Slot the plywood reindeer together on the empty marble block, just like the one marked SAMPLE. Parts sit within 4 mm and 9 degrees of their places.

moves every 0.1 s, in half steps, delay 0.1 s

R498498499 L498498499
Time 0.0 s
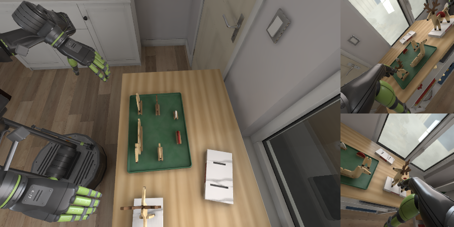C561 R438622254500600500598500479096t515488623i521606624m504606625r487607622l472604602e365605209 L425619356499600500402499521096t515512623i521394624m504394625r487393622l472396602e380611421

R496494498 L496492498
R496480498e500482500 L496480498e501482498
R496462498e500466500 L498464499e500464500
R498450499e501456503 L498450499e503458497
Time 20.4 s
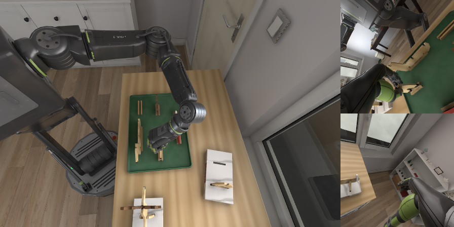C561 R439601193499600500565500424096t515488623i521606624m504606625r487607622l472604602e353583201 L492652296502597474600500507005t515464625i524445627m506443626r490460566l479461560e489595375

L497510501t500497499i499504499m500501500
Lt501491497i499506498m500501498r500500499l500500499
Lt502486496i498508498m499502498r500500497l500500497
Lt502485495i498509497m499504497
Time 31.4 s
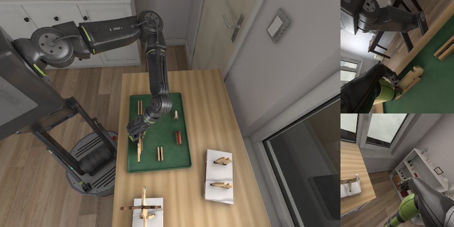C561 R438601193499600500565500424096t515488623i521606624m504606625r487607622l472604602e353583201 L468669313502596471600500507004t515464625i524445626m507446626r490460566l478461559e481591391

Lt502484495i498508497m499504497
L498498499i498509497r500500497l501500497
Lm500505497r500500497
L500500500t501487495r500500497l501500497
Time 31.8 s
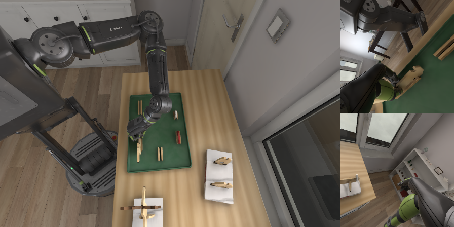C561 R439601193499600500565500424096t515488623i521606624m504606625r487607622l472604602e353583201 L468669313502596471600500507002t515462625i524445626m506445625r490460563l479461557e481591391

hold
Lr500500497l500500498
Ll500500498
hold
Lr500499498l500499498
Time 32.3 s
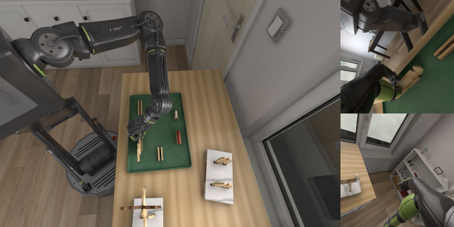C561 R438601193499600500565500424096t515488623i521606624m504606625r487607622l472604602e353583201 L468669313502596471600500507002t515461624i524445627m506445625r491460559l479461553e481591391

L500494500
L500486500
L501472498r499499499l500499499
L502458496500498500500
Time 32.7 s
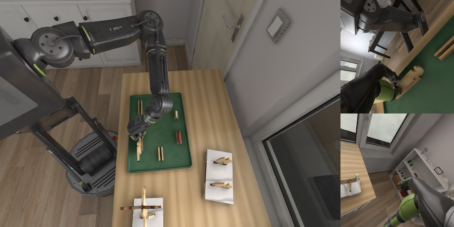C561 R439601193499600500565501424096t515488623i521606624m504606625r487607622l472604602e353583201 L469667313502596471600500507002t515461624i524445627m506445625r491459557l479460552e481591392

L509450495500488500500
L518452490500474500500t502487496r500499499l500499500
L524458487500460500500
L525464485498454499500
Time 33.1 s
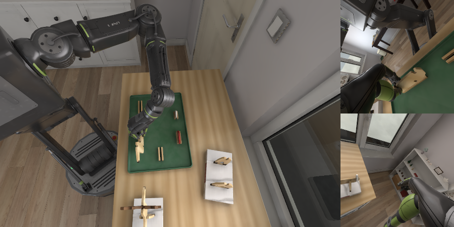C561 R439601193499600500565500424096t515488623i521606624m504606625r487607622l472604602e353583201 L471659311505596471599500517001t514461624i524446626m507444625r490458556l478459551e480588394

L529466485498450499500
L532466482500450500500
L535466481500450500500
L540468481498450499500
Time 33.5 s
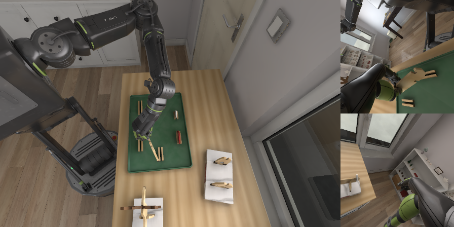C561 R439601193499600500565500424096t515488623i521606624m504606625r487607622l472604602e353583201 L479651307516596476584500555001t514461625i524446626m507444625r490458556l478458551e477583398

L543468478498450499500
L546468477498450499500
L549468474498450499500
L549468474500450500500
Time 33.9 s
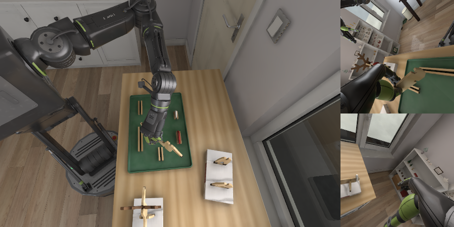C561 R439601193499600500565500424096t515488623i521606624m504606625r487607622l472604602e353583201 L489646303523596482562500579001t514461625i524446626m507444625r490458556l478458551e476582400

L552468473500448500500
L553470471498448499500
L555472470498450499500
L555472470500450500500
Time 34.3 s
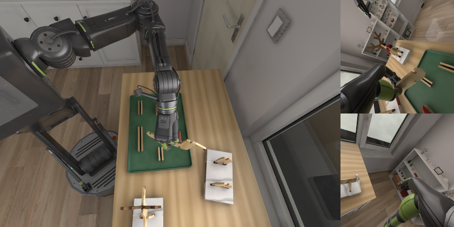C561 R439601193499600500565500424096t515488623i521606624m504606625r487607622l472604602e353583201 L502639297528596493523500597001t514461625i524446626m507444625r490458556l478458551e478584397

L557474471500450500500e527514460
L557474471500448500500e528512453
L557476471499448497500t504487496m499507497r500499500e527514451
L555480472501450498500e528518444
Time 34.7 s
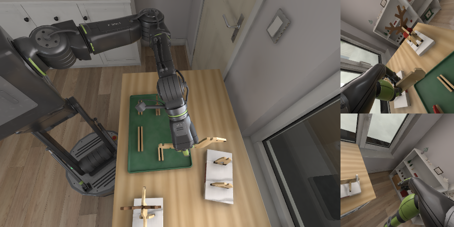C561 R439601193499600500565500424096t515488623i521606624m504606625r487607622l472604602e353583201 L516634291528596504485500599001t514461625i524446626m507444625r490458556l478458551e483587388

L555480472500450500500
L555482472500450500500
L555482472501450498500
L552484473501450498500
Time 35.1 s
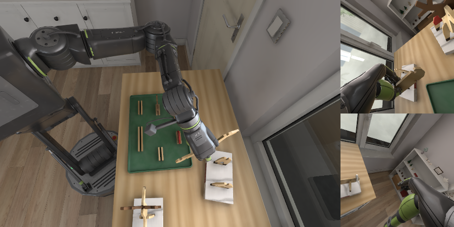C561 R439601193499600500565500424096t515488623i521606624m504606625r487607622l472604602e353583201 L528631286525596514450500587001t514462625i524446626m506445625r490457556l478458551e489591376

L549488474501450498500
L548490478501448498500
L545492479501448498500
L542496480501450498500
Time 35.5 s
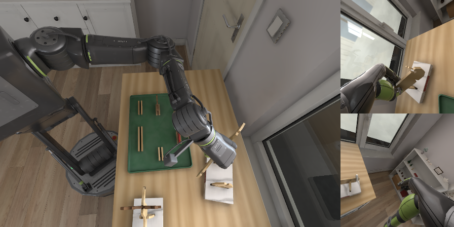C561 R439601193499600500565500424096t515488623i521606624m504606625r487607622l472604602e353583201 L540628280518596523421500561001t514462625i524446626m506445625r490457556l478458551e493593360

L541498482501452498500e503494422
L539500483500452500500
L536506484499460497500
L536518484501470498500
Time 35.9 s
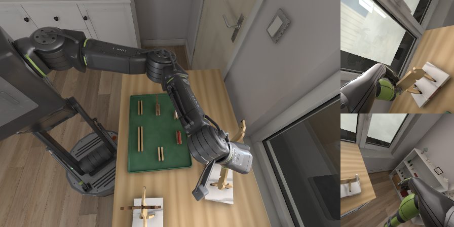C561 R439601193499600500565500424096t515488623i521606624m504606625r487607622l472604602e353583201 L549629276508596527404500530001t514462625i524446626m506445625r490457556l478458551e493592344

L530526487501482498500
L514530493
L503524499
L497510501500500500500
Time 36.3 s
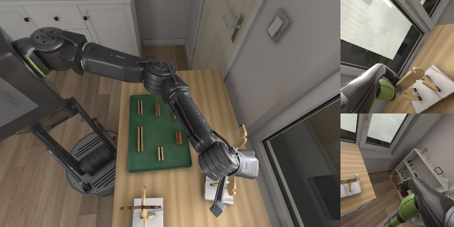C561 R439601193499600500565501424096t515488623i521606624m504606625r487607622l472604602e353583201 L554634274505596528402500518001t514462625i524446626m506445625r490457556l478458551e492593334

hold
hold
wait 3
L495494502
hold
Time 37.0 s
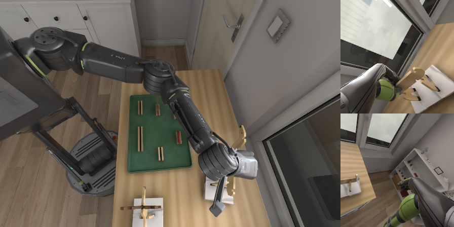C561 R439601193499600500565500424096t515488623i521606624m504606625r487607622l472604602e353583201 L554636274505596528402500518001t514462625i524446626m506445625r490457556l478458551e492594334

hold
hold
L497500501501498498500
L496504498502494496500
L496506498502492495500
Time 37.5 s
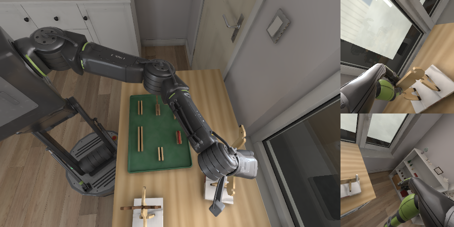C561 R439601193499600500565500424096t515488623i521606624m504606625r487607622l472604602e353583201 L554636274506596529402500518001t514462625i524446626m506445625r490457556l478458551e492594334

L496506498501492494500
L496506498500494496500
L496508498
L497510501
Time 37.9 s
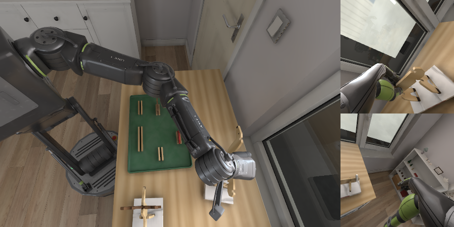C561 R439601193499600500565500424096t515488623i521606624m504606625r487607622l472604602e353583201 L554638274507595530401504512001t514462625i524446626m506445625r490457556l478458551e491595332

L497512501
L497514501
L496516500
L496516500t502487496
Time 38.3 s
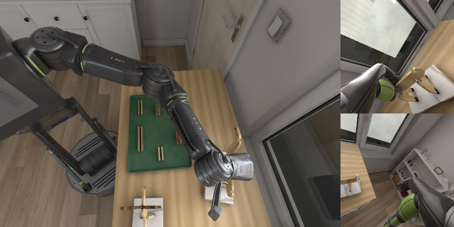C561 R439601193499600500565500424096t515488623i521606624m504606625r487607622l472604602e353583201 L554641273507595530401504512001t514462625i524446626m506445625r490457556l478458551e491597331

L497514501
L497508501
hold
hold
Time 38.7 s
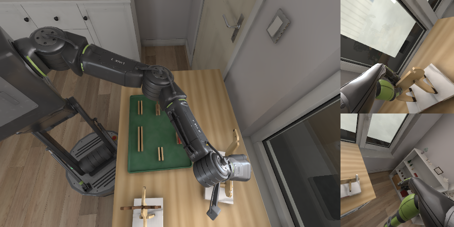C561 R439601193499600500565500424096t515488623i521606624m504606625r487607622l472604602e353583201 L554645274507595530401504512001t514462625i524446626m506445625r490457556l478458551e490598331

hold
L497502501
L497508501
L497512501
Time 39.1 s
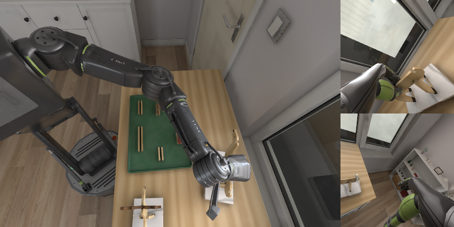C561 R439601193499600500565500424096t515488623i521606624m504606625r487607622l472604602e353583201 L554645273507595530401504512001t514462625i524446626m506445625r490457556l478458551e490598331

L497512503
L495512502
L497508501
hold
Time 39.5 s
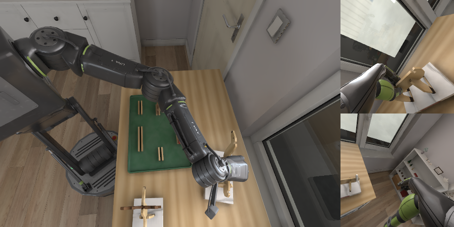C561 R439601193499600500565500424096t515488623i521606624m504606625r487607622l472604602e353583201 L554649274507595530401504512001t514462625i524446626m506445625r490457556l478458551e490600331

L497498501
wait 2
L496498500t502490497i499506498m500505498
L496500500t501497499i500502499m500502499
Lt500501500i500499500m500499500
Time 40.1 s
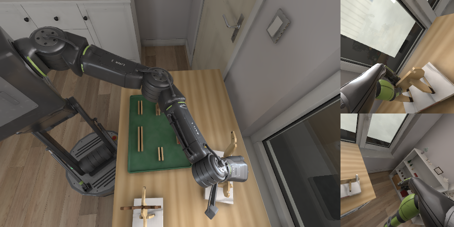C561 R439601193499600500565500424096t515488623i521606624m504606625r487607622l472604602e353583201 L554650274507595530401504512002t514462625i524446626m506445625r490457556l478458551e490600331

L497498501t500503500i500497500m500497500
L497496501t500505500i500495500m500495500
L497492501t501511499i500487499m500489499r500502503l501502502
L497474501t501508500i499490500m500493500r500501503l500501503
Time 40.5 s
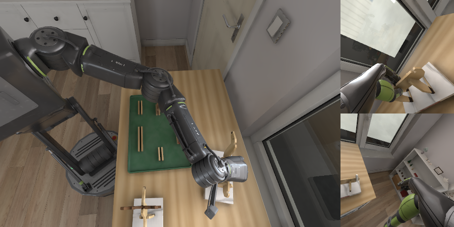C561 R439601193499600500565500424096t515488623i521606624m504606625r487607622l472604602e353583201 L554650274507595530401504512008t514465625i524443626m506442625r490457556l478458551e490600331

L497454503t501504499i499494499r500502507l501502506
L490440507500508500500i499500500r500501505e509474513
L484440510502520501500t500499500r500500504l500500503e511474534
L482454516502536501500i500501500r500500502l500500502e513482554
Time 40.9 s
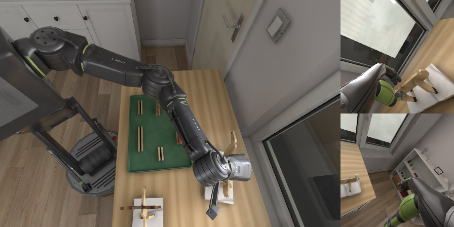C561 R439601193499600500565501424096t515488623i521606624m504606625r487607622l472604602e353583201 L553642274508595530401504514023t515472624i523434625m506434625r490459563l479461557e491597333

L479472517502546501500r500500502l500500502
L478484519502550501500
L477488520502552501500
L476490524502554501500
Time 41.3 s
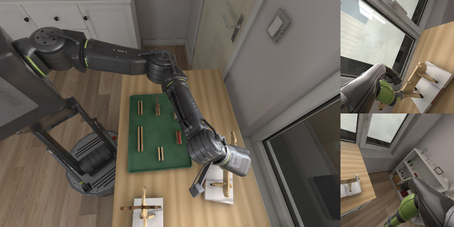C561 R439601193499600500565500424096t515488623i521606624m504606625r487607622l472604602e353583201 L550635277517595527410504544022t515471624i523435625m506435625r490459565l479461559e493594347

L474492523499554502500
L473494525499552502500r500501501
L471496529502552501500
L470498528502552501500
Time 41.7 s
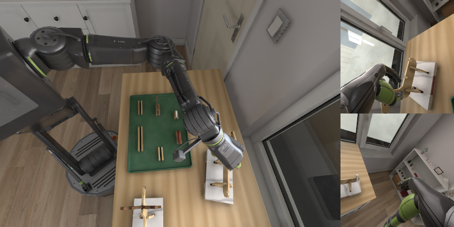C561 R439601193499600500565500424096t515488623i521606624m504606625r487607622l472604602e353583201 L546633282526595519435503576022t515471624i523435625m506435625r490459566l479461559e492593363

L469498530500552500500
L471500531500552500500
L469504534502552501500
L469506534502552501500
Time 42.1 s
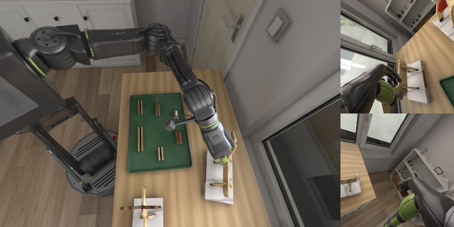C561 R439601193499600500565500424096t515488623i521606624m504606625r487607622l472604602e353583201 L540633288532594508469503595022t515471624i523435625m506435625r490460566l479461559e489591377

L469506534502552501500
L470508532502552501500
L470510532502552501500
L469512534502552501500
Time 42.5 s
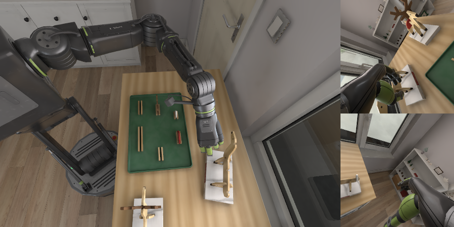C561 R439601193499600500565500424096t515488623i521606624m504606625r487607622l472604602e353583201 L534635294533594496508501600022t515472624i523435625m506435625r490460566l479461559e485589385

L469512534500552500500
L470512532500554500500
L472514531502554501500
L473516530503554499500
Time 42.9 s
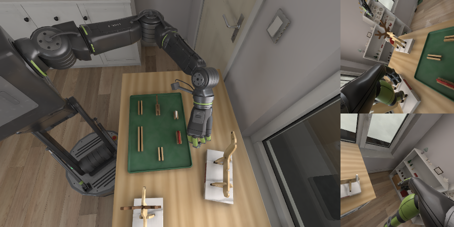C561 R439601193499600500565500424096t515488623i521606624m504606625r487607622l472604602e353583201 L527638301529594483546501589022t515472624i523435625m506435625r490460566l479461559e483588389

L471518529503554499500
L473518530500552500500e508500488
L474518528500552500500e511504481
L478516525501554498500
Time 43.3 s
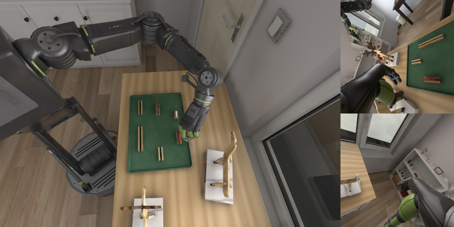C561 R439601193499600500565500424096t515488623i521606624m504606625r487607622l472604602e353583201 L522641306522594475574501568022t515471624i523435625m506435625r490460566l479461559e483589388

L477522522503554499500
L479522521503552499500
L480526519501548498500
L479536521500540500500
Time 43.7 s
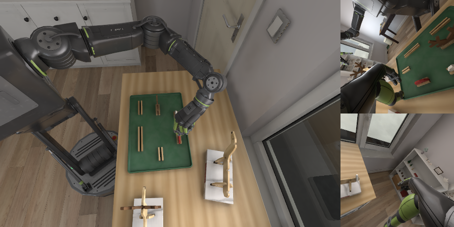C561 R439601193499600500565500424096t515488623i521606624m504606625r487607622l472604602e353583201 L517647312510594467596500530022t515472624i523435625m506435625r490460566l479461559e486592384

L479544521502530501500
L484544515503516499500
L492536507
L497522503500500500500
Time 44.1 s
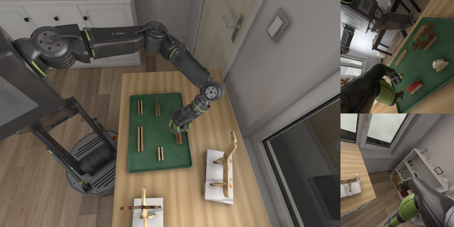C561 R439601193499600500565500424096t515488623i521606624m504606625r487607622l472604602e353583201 L514654315502594466600500508022t515471624i523435625m506435625r490460566l479461559e486595381

hold
hold
hold
L497508501t500495500i500505500m500505500
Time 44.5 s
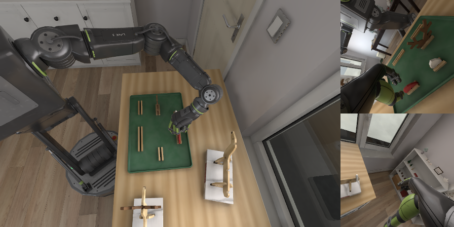C561 R439601193499600500565500424096t515488623i521606624m504606625r487607622l472604602e353583201 L513659316502594466600500507022t515472624i523435625m506435625r490460566l479461559e486596381

L497520501
L497530501t500495500i500505500m500505500
L497532501498498499500t500495500i500506500m500505500
L497528501t500495500i500505500m500505500
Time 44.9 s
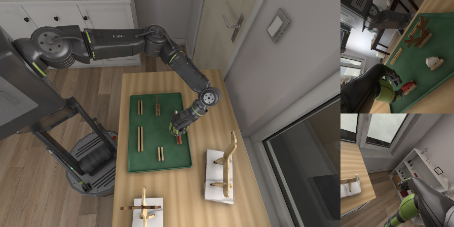C561 R439601193499600500565500424096t515488623i521606624m504606625r487607622l472604602e353583201 L513664316502594466600500507011t515466625i523440626m506440626r490460566l479461559e486597380

L497518501t500495500i500506500m500506500
L497508501t500495500i500506500m500506500
Lt500499499i500502499m500501499
Lt501494498i499503498m500502498r500500499
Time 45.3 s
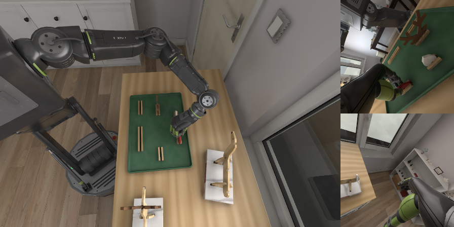C561 R439601193499600500565500424096t515488623i521606624m504606625r487607622l472604602e353583201 L513668316503594465600500508003t515463625i524445627m506445626r490460566l479461559e486599379

Lt501489496i499504497m500503497r500500497l500500498
Lt501486496i499506498m500505498
Lt501488496r500500497l501500497
Li498507498r500500497
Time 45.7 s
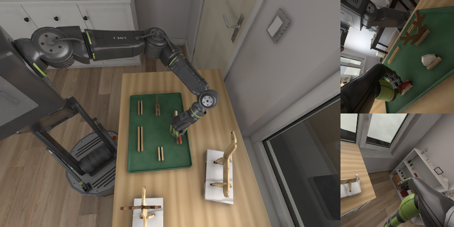C561 R439601193499600500565501424096t515488623i521606624m504606625r487607622l472604602e353583201 L513668316503594465600500508002t515462624i524445625m507445625r490460564l478460558e486599379

L496488498r500500497l501499498
L498478499i498507497r500500497l500500498
L499462497
L502450496500496500500r500500497l500500498
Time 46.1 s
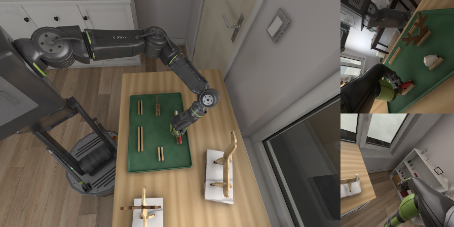C561 R439601193499600500565500424096t515488623i521606624m504606625r487607622l472604602e353583201 L513665316503594465600500508002t515462624i524445626m507445625r490460560l479460555e486598380

L508440486500484500500
L518434475499470502500t502489496r500499498l500499498
L525434465499458502500e504478500
L533434456499452502500e504482495
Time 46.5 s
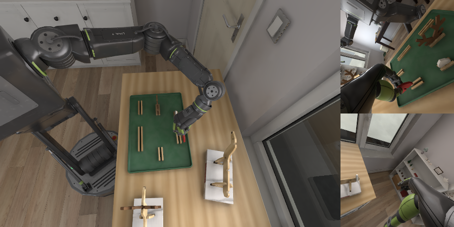C561 R439601193499600500565500424096t515488623i521606624m504606625r487607622l472604602e353583201 L517653312507594466597501524002t515462624i524445625m507445626r491460558l479459553e486595381

L541432448499450502500m499506497r499499499l500499499
L544434441499450502500
L549438437500450500500
L552442434498450499500r500498499
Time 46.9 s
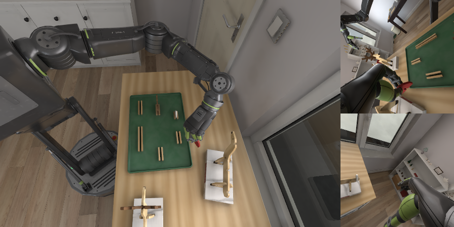C561 R439601193499600500565500424096t515488623i521606624m504606625r487607622l472604602e353583201 L525641302516594470585502553002t515462624i524445625m506445625r490459557l478458552e488592379

L552446434498450499500
L552452434498450499500
L551460436498450499500e514488451
L549470441498450499500
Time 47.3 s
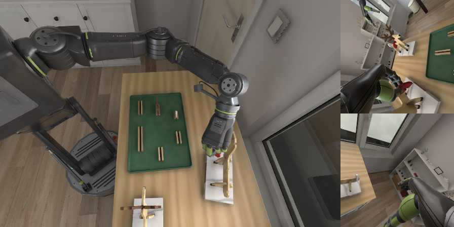C561 R439601193499600500565500424096t515488623i521606624m504606625r487607622l472604602e353583201 L539629286526594479556503583002t515462624i524445625m506445625r490457556l478458551e491592369

L544480447498452499500
L537492453498456499500
L529510460498464499500
L523526469499476497500
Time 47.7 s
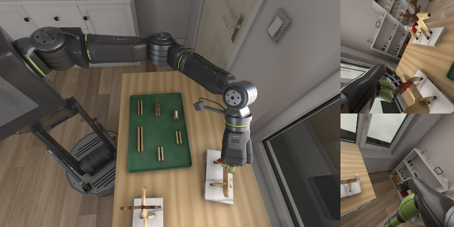C561 R439601193499600500565500424096t515488623i521606624m504606625r487607622l472604602e353583201 L548626277530594487528504596002t515462624i524445625m506445625r490457556l478458551e493590360

L515532482499488497500
L504528495
L497516501
hold
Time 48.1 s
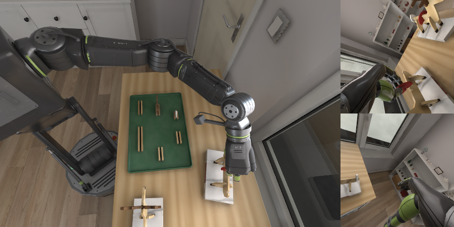C561 R439601193499600500565500424096t515488623i521606624m504606625r487607622l472604602e353583201 L552633272532594490516505599002t515462624i524445625m506445625r490457556l478458551e493592356

hold
hold
L497500503503502497500
L498504505506504496500
L496506505505504498500
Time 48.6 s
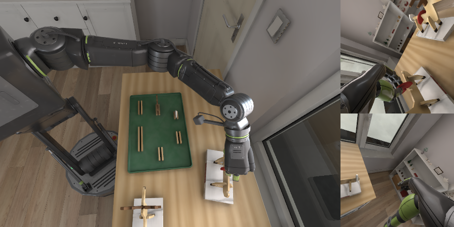C561 R439601193499600500565500424096t515488623i521606624m504606625r487607622l472604602e353583201 L552633272533594491517504599002t515462624i524445625m506445625r490457556l478458551e493592356

L496508505
L497514503
L497518501501502498500
L496518500
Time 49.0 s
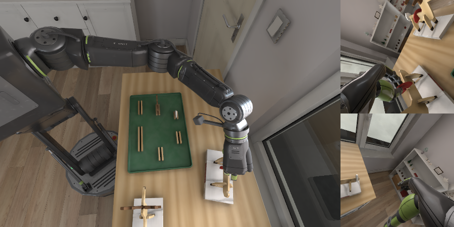C561 R439601193499600500565500424096t515488623i521606624m504606625r487607622l472604602e353583201 L552636273533594492519501598002t515462624i524445625m506445625r490457556l478458551e493593356

L496516500500500500500
L497508501
L497502501
hold
